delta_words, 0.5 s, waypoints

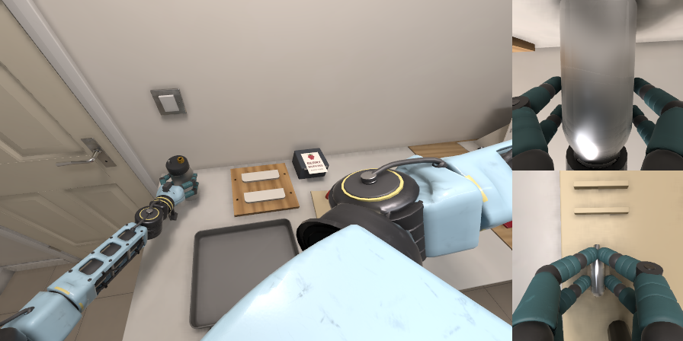R 371 609 269, -42 91 0, 0 0 100, 0, tips 19 -6 130, 19 7 130, -19 15 131, -19 -15 131. L -269 547 428, 8 35 93, -100 0 8, 71, tips 18 43 131, 19 -44 131, -19 -43 131, -19 43 131. Base. Head -47 49. Camera 644, 0 76 65, 100 0 0

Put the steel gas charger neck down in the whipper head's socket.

R left 19 up 22 away 9 ccw 8 tipright 1t500502499i500496498m500494498r500505499 L right 1 down 1 near 1 tipaway 0 close 15t501484499i501524497m501525497r501475496 B500500500
